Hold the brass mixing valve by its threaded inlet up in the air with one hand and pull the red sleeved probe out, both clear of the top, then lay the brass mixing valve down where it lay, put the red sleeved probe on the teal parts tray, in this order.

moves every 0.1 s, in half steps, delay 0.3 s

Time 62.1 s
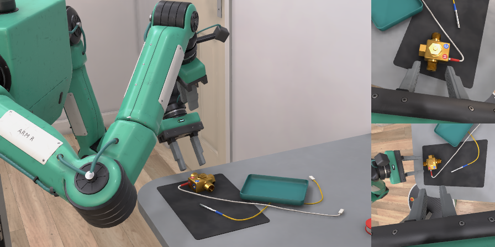C522 R495613562510592537550528418022e457617474 L496671594531579447414500449045e422690662

L499512498e489502487
hold
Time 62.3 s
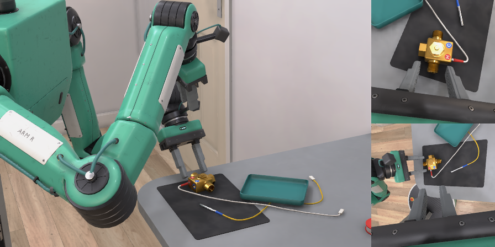C522 R495613562510592537550528418022e457617474 L497674593532579447414500449045e419690660

hold
L498498501500500500460
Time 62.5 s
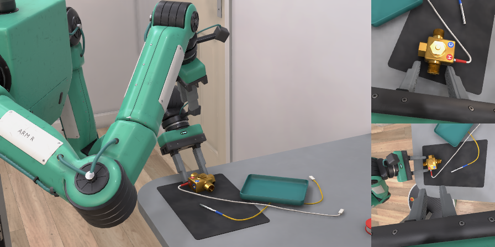C522 R495613562510592537550528418022e457617474 L497676592532579447414500449045e418691659

L498498501500500500460
L500498500500500500467
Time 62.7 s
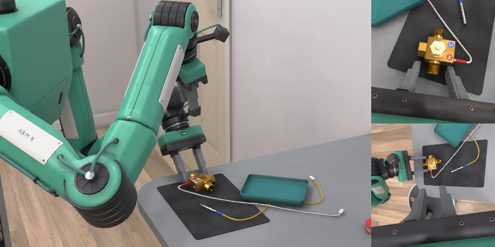C522 R495613562510592537550528418022e457617474 L497676592532579447414500449045e418691658

hold
hold
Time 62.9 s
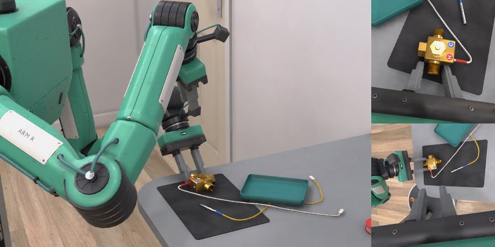C522 R495613562510592537550528418022e457617474 L497676592532579447414500449022e418691658

hold
hold
L498482501
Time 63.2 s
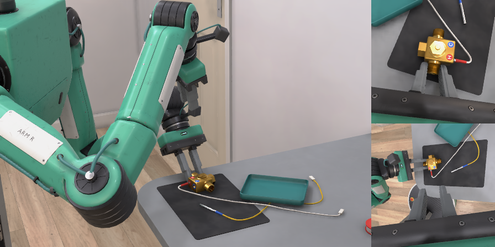C522 R495613562510592537550528418022e457617474 L497676592531579447414500449021e418691658

L502464499
L511442496499500496500
L523428492497500492500
L532428487495500491500e563484475
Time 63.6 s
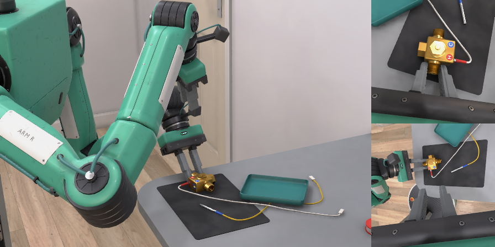C522 R495613562510592537550528418022e457617474 L497674592531579448414500449021e420691657

L535438486495500491500e561484480
L530454490496500493500
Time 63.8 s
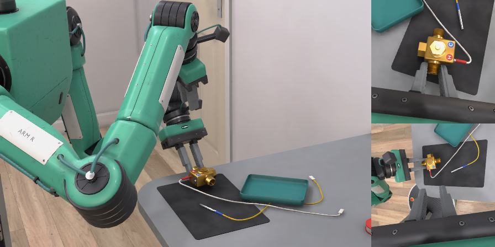C522 R495613562510592537549528418022e457617474 L499668592532579448414501449021e427689654

L519466494496500493500
L508480497
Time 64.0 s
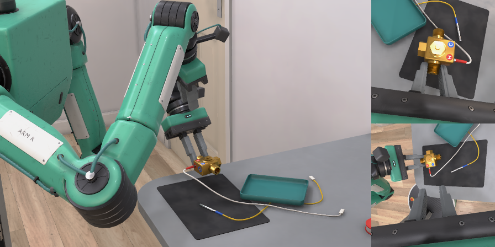C522 R495613562510592537550528418022e457617474 L503661590535577446414503449021e433687651

hold
L498496501
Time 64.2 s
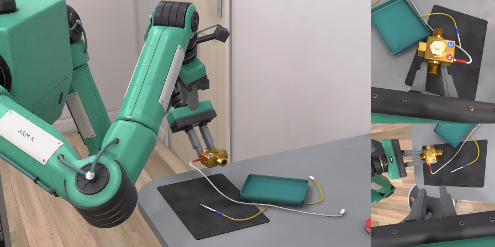C522 R495614562510592537549528418022e457617474 L506657589536576446414504449021e435687650

hold
hold
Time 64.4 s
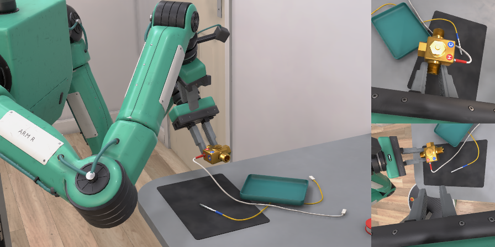C522 R495613562510592537550528418022e457617474 L507655588537575445414505448021e437686649

hold
hold
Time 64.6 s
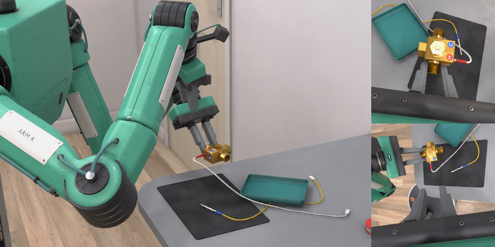C522 R495613562510592537550528418022e457617474 L507655588537575445414505448021e437686649

R499500503
R500512506e495494491
R501528515e494490487
R503546522e494506494
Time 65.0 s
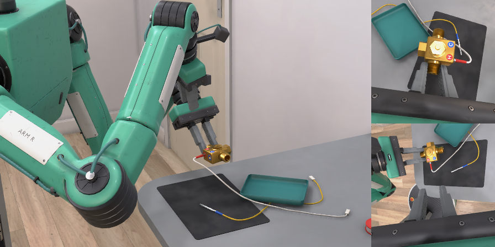C522 R495613562510592537550528418022e457617474 L507655588537575445414505448021e437686649

R505562528
R507574533
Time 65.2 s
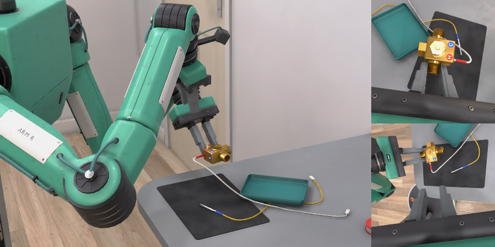C522 R495617563510592537550528418022e456616472 L507655588537575445414505448021e437686649

R508580537
R506576536
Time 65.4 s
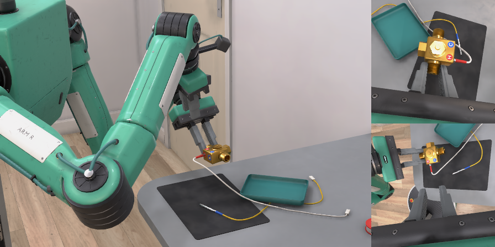C522 R496623566510592537550528418022e456618473 L507655588537575445414505448021e437686649

R504564530502498499500
R503544520
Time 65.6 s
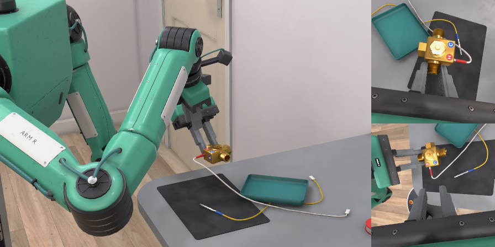C522 R497632570510592537549528418022e455623475 L507655588537575445414505448021e437686649

R502528512
R501514508
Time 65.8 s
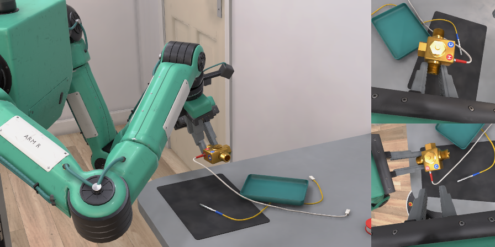C522 R498640573510592538550528418022e455627477 L507655588537575445414505448021e437686649

hold
hold
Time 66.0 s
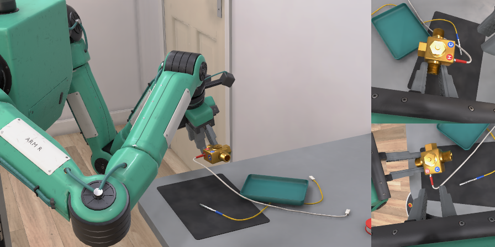C522 R498643574510592538550528418022e455629477 L507655588537575445414505448021e437686649

hold
hold
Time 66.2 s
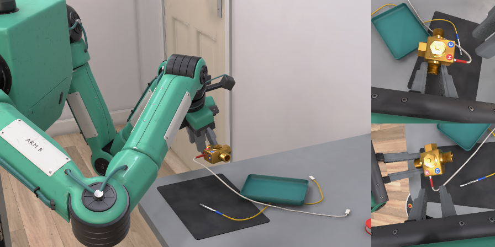C522 R499644575510592538550528418022e455629477 L507655588537575445414505448021e437686649

R501508508
R505518515
R504526520
R502530518
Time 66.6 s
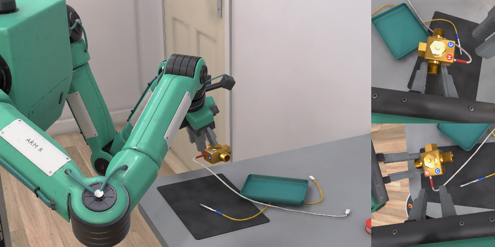C522 R499644575510592538550528418022e455630478 L507655588537575445414505448021e437686649

R499532515500498500500
R498528511
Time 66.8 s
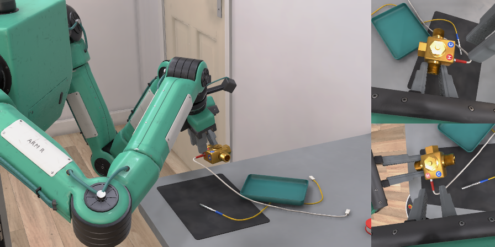C522 R500647577510592538550528418022e455631479 L507655588537575445414505448021e437686649

R494524508
R494520506
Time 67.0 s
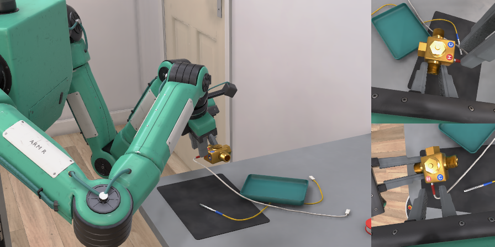C522 R500651579509592538551529419022e455633480 L507655588537575445414505448021e437686649

R497512503
hold
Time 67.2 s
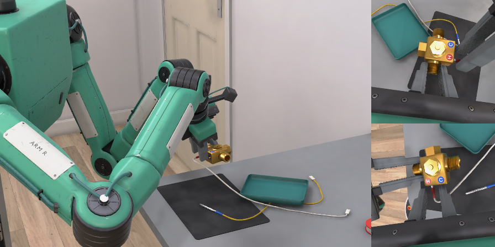C522 R499654580509592538551529419022e454634481 L507655588537575445414505448021e437686649

R498498501
R498498501500500500478
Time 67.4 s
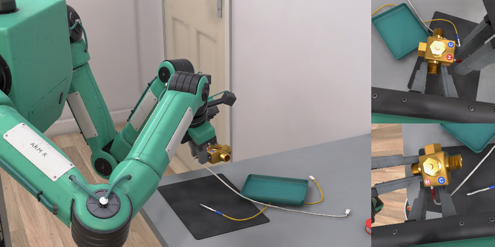C522 R499655580509592538551528419022e454635481 L507655588537575445414505448021e437686649

hold
hold
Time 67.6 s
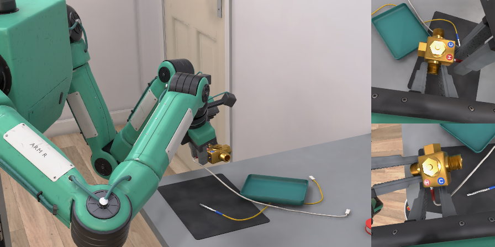C522 R499656580509592538551528419022e454635481 L507655588537575445414505448021e437686649

hold
hold
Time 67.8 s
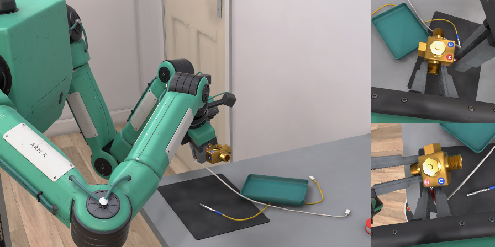C522 R499656580509592538551529419005e454635481 L507655588537575445414505448021e437686649

hold
R493498498
R485498494
R477498489
R471500484
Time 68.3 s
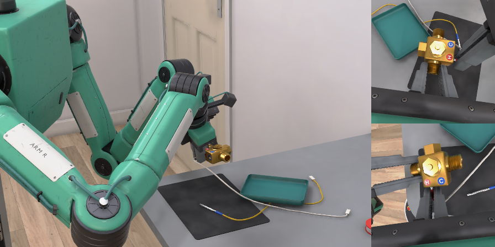C522 R499656580509592538551529419004e454635481 L507655588537575445414505448021e437686649

R466500482
R464500481
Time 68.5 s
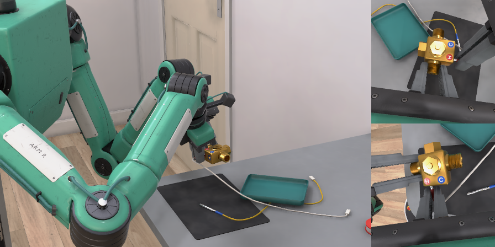C522 R498656580510592538551529419004e453635480 L507655588537575445414505449021e437686649

R464500481
R464500481
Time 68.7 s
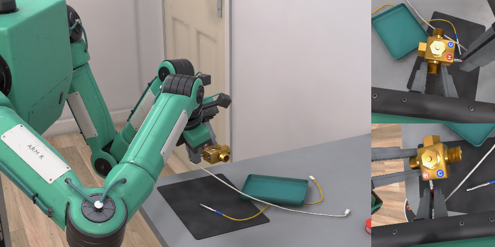C522 R495656578510592538551529419004e451636477 L507655588537575445414504449021e437686649

R467500484
R474500486
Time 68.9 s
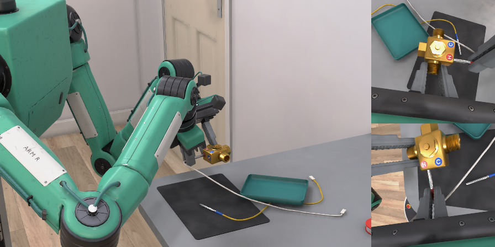C522 R491656575510592538551528419004e448636475 L507655588537575445414505449021e437686649

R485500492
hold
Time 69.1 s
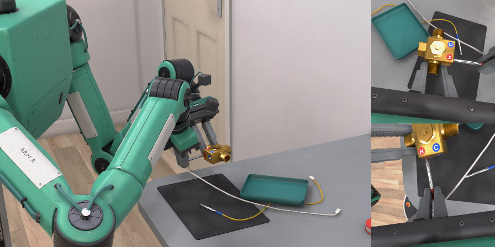C522 R488656573510592538551528419004e446636472 L507655588537575445414505448021e437686649

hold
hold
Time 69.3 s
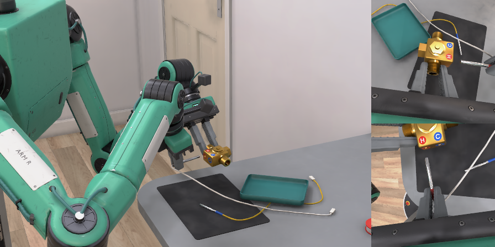C522 R486656572510592538551528419004e445636471 L507655588537575445414505448021e437686649

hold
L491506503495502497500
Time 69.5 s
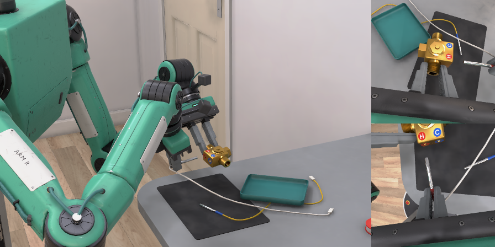C522 R485656572509592538551529419004e445636471 L507655588537575445414505448021e437686649

L481518506491502497500
L470530512486500496500
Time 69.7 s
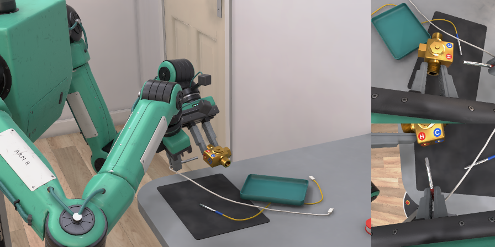C522 R485656572509592538551529419004e445636471 L507655588537575445414505448021e437686649

L463538515482500496500
L461550515482502498500
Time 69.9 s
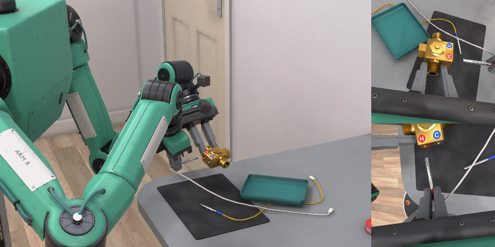C522 R485656572509592538551529419004e445636471 L505657589537573443414504449021e432688651

L467554513486502496500e409510537
L480550509491500497500e434504531
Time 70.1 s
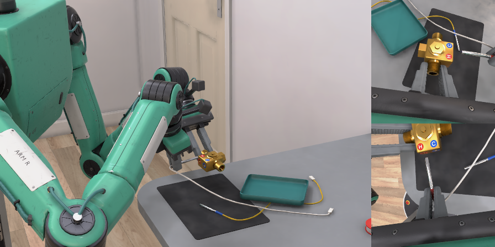C522 R485656572509592538551529419004e445636471 L502662590538569438414502449021e422690654

L493540504e461500517
L498528501
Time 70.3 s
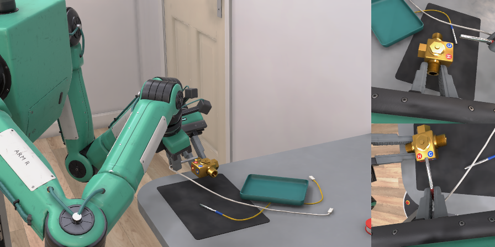C522 R485656572509592538551529419004e445637471 L498668592538565434414500450021e412691658

L498518501500500500500
hold
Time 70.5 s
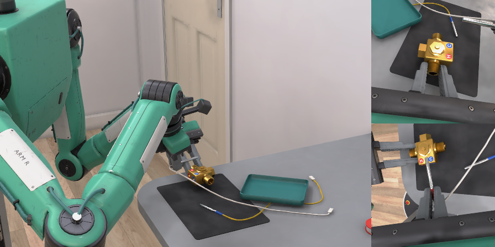C522 R485656572509592538551529419004e445637471 L497673592538564433414499449021e407692660

hold
hold
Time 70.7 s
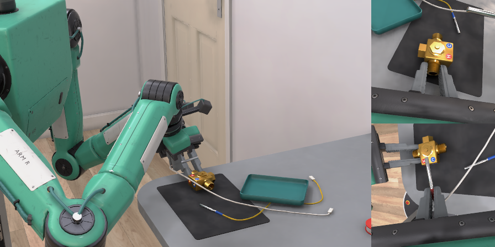C522 R485656572509592538551529419004e445637471 L498675592538564434414499449021e406692661

L498500501500500500524
hold
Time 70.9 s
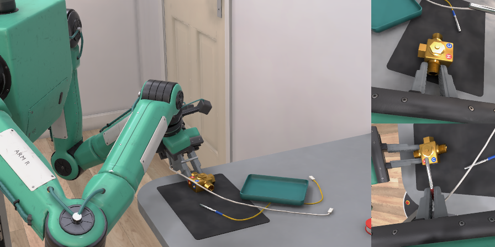C522 R485656572509592538551529419004e445637471 L497676592538564434414499449021e406692661

hold
hold
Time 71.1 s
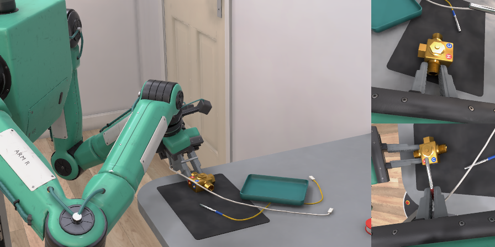C522 R485656572509592538551529419004e445637471 L497676592538564434414499449033e406692661

R507500502497502499500 L497490503
R524500502496504499500 L494474508
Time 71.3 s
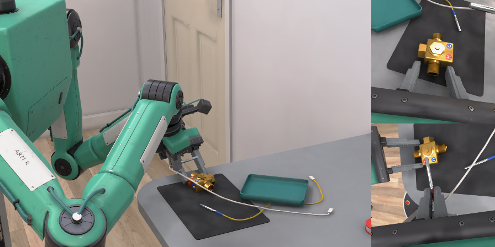C522 R485656572509592538551529419004e445637471 L497676592538564434414499449045e406692661

R548500505492506501500 L492454520
R571500505486510503500 L493436534
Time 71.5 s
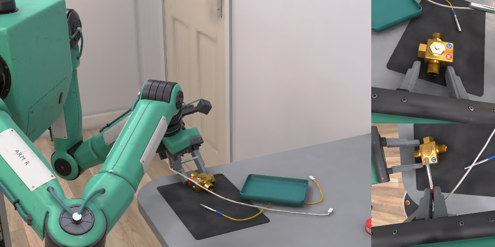C522 R486656572509592538551528419004e445637471 L497676592538564434414499449045e406692661

R591500507482512502500 L500434557
R602500508481514500500 L512448580e546494542
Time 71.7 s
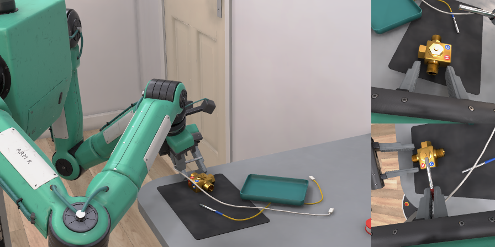C522 R491657572510593535549526417004e448635474 L497671594538564434414499449045e408692661

R606502509481514500500 L521462594e542490556
R606500509479514501500 L525468599
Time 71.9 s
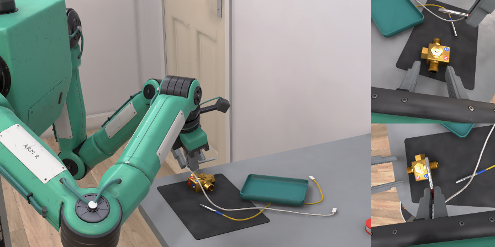C522 R501657573510595528545521413004e454633479 L497663599538564434414499449045e412691662

R606502507479516501500 L526472595
R606506507481516500500 L522476585
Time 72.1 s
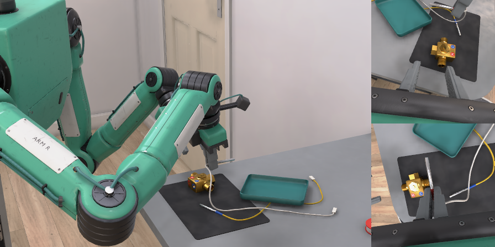C522 R512657574510597521540515410004e460629485 L499659609538564434414499449045e417690668

R590524505483512499500 L519480568
R565544504487508500500 L512486547
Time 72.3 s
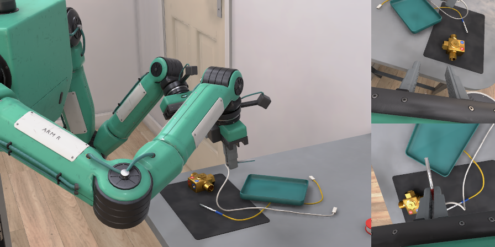C522 R524658574510599513535509407004e466625493 L502656620538564433414499449045e420689673

R536552501493504498500 L505492526
R514544497 L501496510
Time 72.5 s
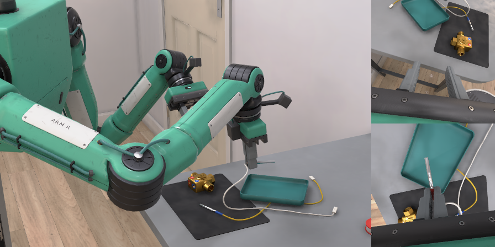C522 R534660575509599506530503405004e470622501 L504654628538564433414499449045e422688678

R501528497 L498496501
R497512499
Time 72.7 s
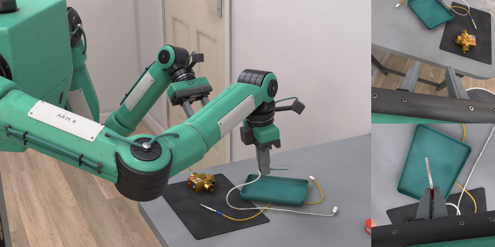C522 R539666575509600503528500404004e472622505 L505653631538564433414499449045e423687679

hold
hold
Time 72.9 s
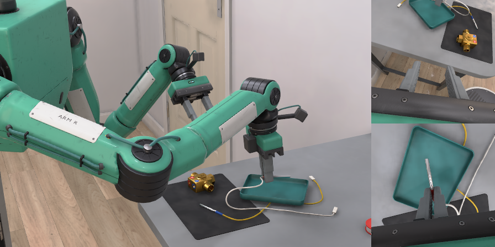C522 R539670575510599502528499404004e471624505 L505653632538564433414499449045e423687680

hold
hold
